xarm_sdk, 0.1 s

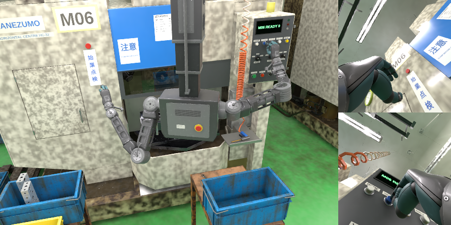R 657 -463 1600, 81 49 33, -30 -15 94, 0, tips 21 44 80, 18 47 124, 6 44 75, -10 41 67. L 182 659 1371, 74 68 0, 1 -1 -100, 41, tips 15 -19 124, 24 -74 125, 6 -74 126, -10 -40 66. Base. Camera -1341 -230 2039, 86 23 -46, 23 -97 -5
right.set_servo_cartesian([656.8, -463.4, 1600.1, 70.5, 1.2, 120.6])
right.set_gripper_position(0)
right.move_thumb(21.1, 44.0, 80.2)
right.move_index(17.5, 47.0, 124.3)
right.move_middle(6.0, 43.7, 74.6)
right.move_ring(-9.8, 40.6, 66.5)
left.set_servo_cartesian([182.4, 658.8, 1370.6, -89.9, -0.6, -47.5])
left.set_gripper_position(359)
left.move_thumb(15.0, -18.9, 124.2)
left.move_index(24.2, -74.5, 125.5)
left.move_middle(5.9, -74.4, 125.5)
left.move_ring(-10.0, -40.4, 66.0)
base.move(0.0, 0.0, 0.0)

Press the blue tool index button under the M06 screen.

right.set_servo_cartesian([658.8, -461.5, 1599.9, 70.5, 1.1, 120.6])
right.move_thumb(21.5, 44.6, 80.6)
right.move_index(17.4, 48.3, 124.6)
right.move_middle(6.4, 44.0, 73.9)
right.move_ring(-9.6, 40.3, 67.2)
left.set_servo_cartesian([182.8, 659.0, 1370.8, -89.9, -0.6, -47.5])
left.set_gripper_position(366)
left.move_thumb(15.1, -18.6, 124.3)
left.move_index(24.2, -74.9, 125.5)
left.move_middle(5.8, -74.6, 125.6)
left.move_ring(-10.1, -40.4, 66.1)
